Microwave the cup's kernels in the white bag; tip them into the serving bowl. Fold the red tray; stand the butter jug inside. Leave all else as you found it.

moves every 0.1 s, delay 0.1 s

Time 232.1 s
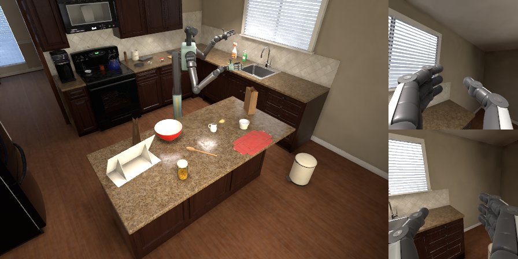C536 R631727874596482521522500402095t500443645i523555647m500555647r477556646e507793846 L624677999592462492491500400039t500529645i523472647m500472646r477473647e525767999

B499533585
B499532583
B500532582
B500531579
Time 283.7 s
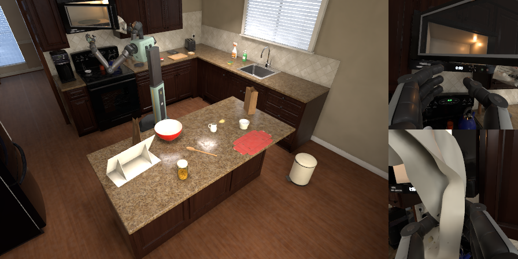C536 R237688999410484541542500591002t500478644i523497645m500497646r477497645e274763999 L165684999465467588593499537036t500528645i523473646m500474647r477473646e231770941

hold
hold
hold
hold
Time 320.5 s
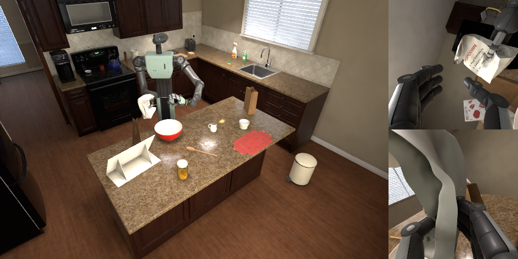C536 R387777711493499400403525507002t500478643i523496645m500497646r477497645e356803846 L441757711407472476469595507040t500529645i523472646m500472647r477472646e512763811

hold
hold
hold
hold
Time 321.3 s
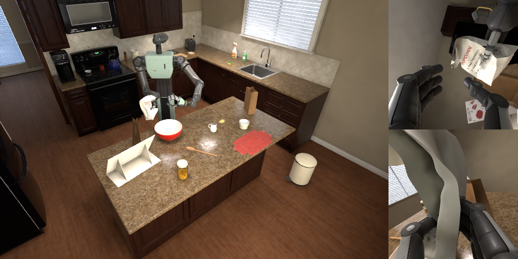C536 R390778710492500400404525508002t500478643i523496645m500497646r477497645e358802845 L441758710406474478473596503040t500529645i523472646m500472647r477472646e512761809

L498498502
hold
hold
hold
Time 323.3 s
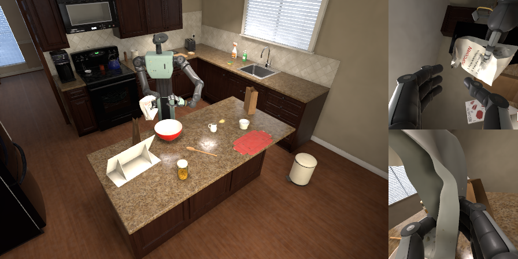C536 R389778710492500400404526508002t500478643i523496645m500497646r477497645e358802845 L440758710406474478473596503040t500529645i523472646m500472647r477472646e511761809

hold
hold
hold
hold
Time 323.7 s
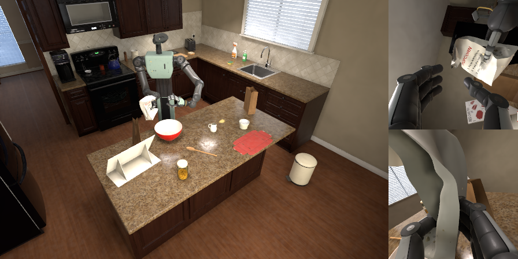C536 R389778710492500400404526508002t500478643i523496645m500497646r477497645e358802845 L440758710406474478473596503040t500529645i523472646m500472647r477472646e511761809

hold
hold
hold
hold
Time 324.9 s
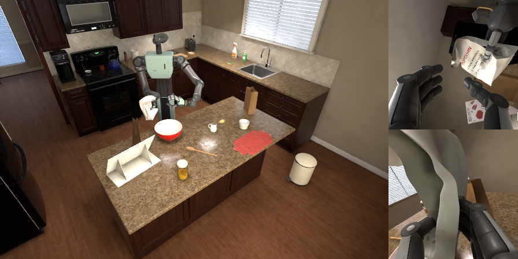C536 R389778710492500400404526508002t500478643i523496645m500498646r477497645e358802845 L440758710406474478473596503040t500529645i523472646m500472647r477472646e511761809

hold
hold
hold
hold
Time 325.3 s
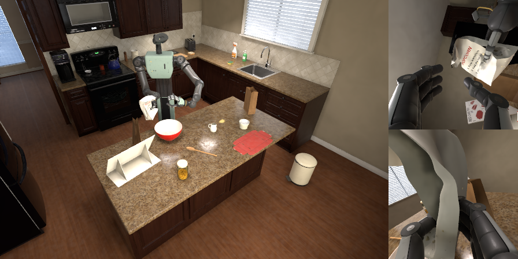C536 R389778710492500400404526508002t500478643i523496645m500498646r477497645e358802845 L440758710406474478473596503040t500529645i523472646m500472647r477472646e511761809

hold
hold
hold
hold
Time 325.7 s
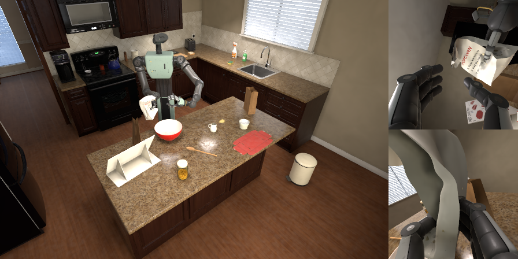C536 R389778710492500400404526508002t500479643i523496645m500498646r477497645e358802845 L440758710406474478473596503040t500529645i523472646m500472647r477472646e511761809

hold
hold
hold
hold
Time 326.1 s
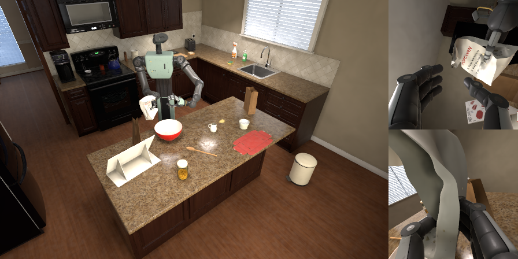C536 R389778710492500400404526508002t500479643i523496645m500498646r477497645e358802845 L440758710406474478473596503040t500529645i523472646m500472647r477472646e511761809

hold
hold
hold
hold
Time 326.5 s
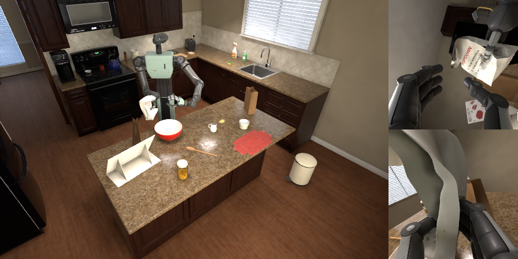C536 R389778710492500400404526508002t500479643i523496645m500498646r477497645e358802845 L440758710406474478473596503040t500529645i523472646m500472647r477472646e511761809

hold
hold
hold
hold
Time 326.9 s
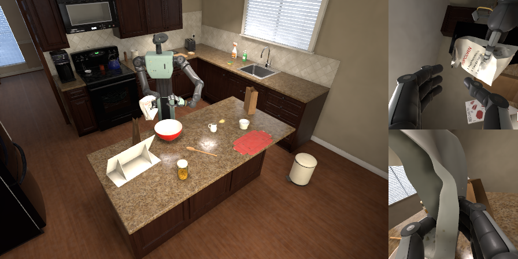C536 R389778710492500400404526508002t500479643i523496645m500498646r477497645e358802845 L440758710406474478473596503040t500529645i523472646m500472647r477472646e511761809

hold
hold
hold
hold
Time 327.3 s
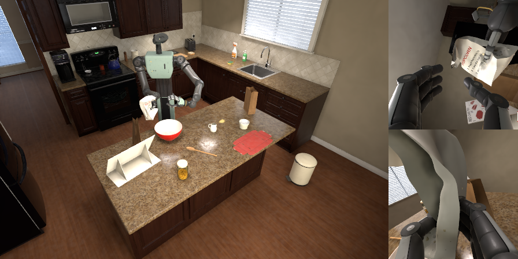C536 R389778710492500400404526508002t500479643i523496645m500498646r477497645e358802845 L440758710406474478473596503040t500529645i523472646m500472647r477472646e511761809

hold
hold
hold
hold
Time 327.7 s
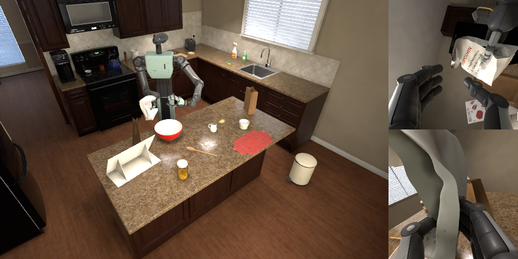C536 R389778710492500400404526508002t500479643i523496645m500498646r477497645e358802845 L440758710406474478473596503040t500529645i523472646m500472647r477472646e511761809

hold
hold
hold
hold
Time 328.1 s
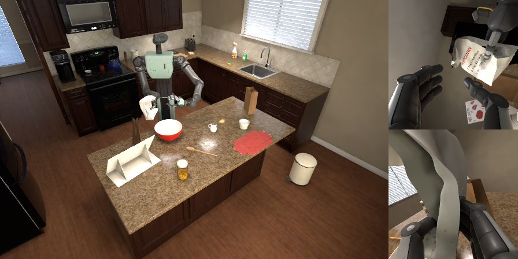C536 R389778710492500400404526508002t500479643i523496645m500498646r477497645e358802845 L440758710406474478473596503040t500529645i523472646m500472647r477472646e511761809

hold
hold
hold
hold
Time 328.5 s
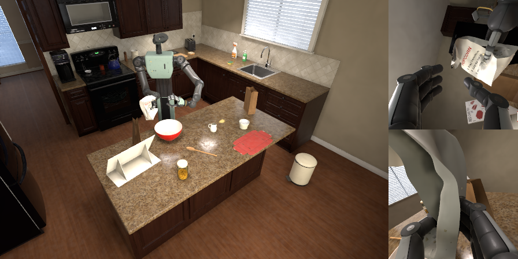C536 R389778710492500400404526508002t500479643i523496645m500498646r477497645e358802845 L440758710406474478473596503040t500529645i523472646m500472647r477472646e511761809

hold
hold
hold
hold
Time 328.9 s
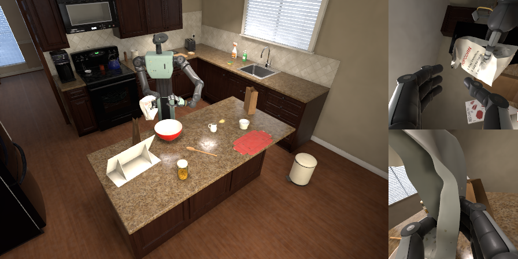C536 R389778710492500400404526508002t500479643i523496645m500498646r477497645e358802845 L440758710406474478473596503040t500529645i523472646m500472647r477472646e511761809

hold
hold
hold
hold
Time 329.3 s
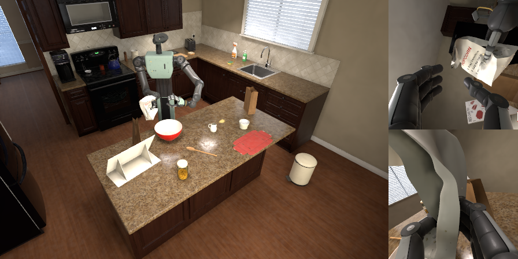C536 R389778710492500400404526508002t500479643i523496645m500498646r477497645e358802845 L440758710406474478473596503040t500529645i523472646m500472647r477472646e511761809

hold
hold
hold
hold
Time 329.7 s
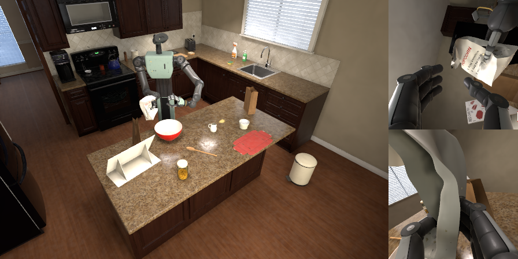C536 R389778710492500400404526508002t500479643i523496645m500498646r477497645e358802845 L440758710406474478473596503040t500529645i523472646m500472647r477472646e511761809

L483494498497502497500t500503500i500497500m500498500r500497500
L468489494493503495500
L462487493492503494500m500498500
L461488493493503494500
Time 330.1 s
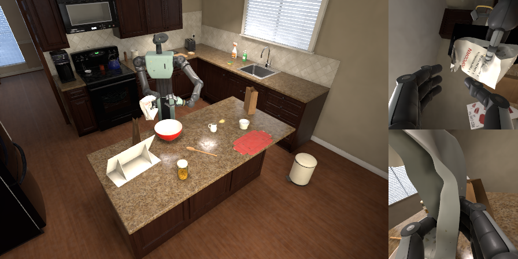C536 R390778710492500400404526508002t500479643i523496645m500498646r477497645e358802845 L434756709405476481476597498042t500531645i523471646m500471647r477470646e509758804

L462488494493503495500
L463489495494503496500
L463490496496502497500
L462491497498501498500
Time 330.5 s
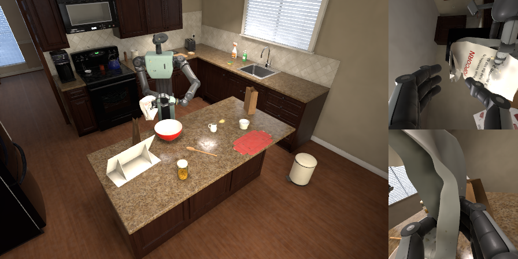C536 R389778710492500400404526508002t500479643i523496645m500498646r477497645e358802845 L417752706402481488482598489044t500532645i523470646m500470647r477470646e501753796

L461492497
L464492498
L477494499
hold
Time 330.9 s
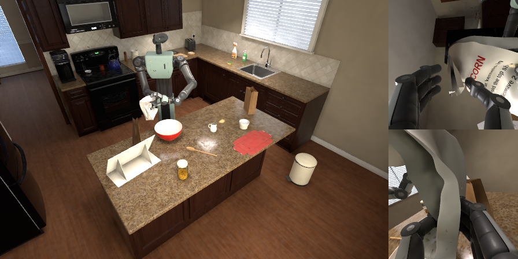C536 R389778710492500400404526508002t500479643i523496645m500498646r477497645e359802845 L401749704402482490484598488044t500532645i523470646m500470647r477470646e492751791

hold
hold
hold
hold
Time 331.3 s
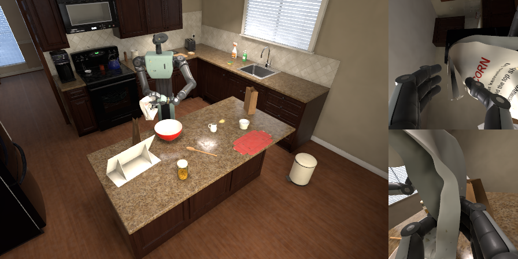C536 R389778710492500400404526508002t500479643i523496645m500498646r477497645e358802845 L400748703402483490484598488044t500532645i523470646m500470647r477470646e491751790

L498499503
hold
hold
hold
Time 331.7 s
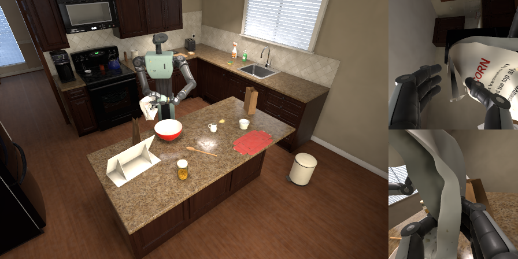C536 R389778710492500400404526508002t500479643i523496645m500498646r477497645e359802845 L400748704402483490484598488044t500532645i523470646m500470647r477470646e491752791

Lt500499500m500501500
Lt500496500i500504500m500504500r500504500
Lt500495500m500505500
Lt500495500i500504500m500505500r500504500
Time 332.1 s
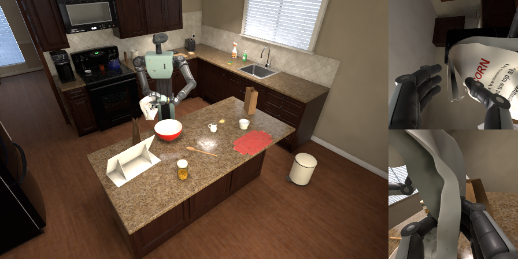C536 R389778710492500400404526508001t500479643i523496645m500498646r477497645e358802845 L400748704402483489484598488042t500531645i523470646m500471647r477470646e491752791

Lt500495500i500504500m500505500r500504500
Lt500495500i500504500m500505500r500504500
Lt500495500i500504500m500505500r500504500
Lt500495500i500504500m500505500r500504500
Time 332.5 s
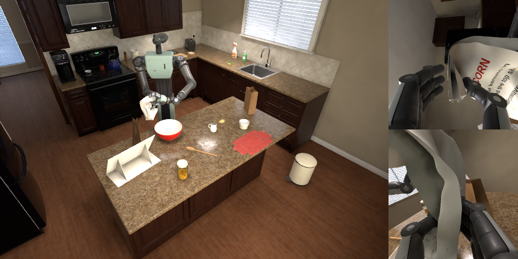C536 R389778710492500400404526508001t500479643i523496645m500498646r477497645e358802845 L400748704402483489484598488031t500525645i523475646m500477647r477475646e491752791

Lt500495500i500504500m500505500r500504500
Lt500495500i500504500m500505500r500504500
Lt500495500i500504500m500505500r500504500
Lt500495500i500504500m500505500r500504500
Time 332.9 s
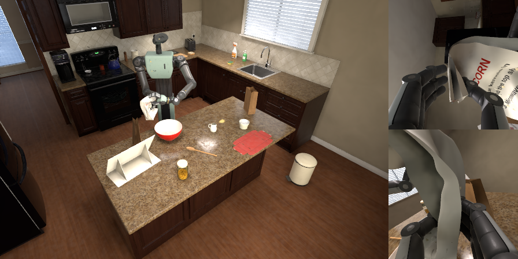C536 R389778710492500400404526508001t500479643i523496645m500498646r477497645e358802845 L400748704402483489484598488019t500520645i523480646m500483647r477480646e491752791

Lt500495500i500504500m500505500r500504500
Lt500495500i500504500m500505500r500504500
Lt500495500i500504500m500505500r500504500
Lt500495500i500504500m500505500r500504500
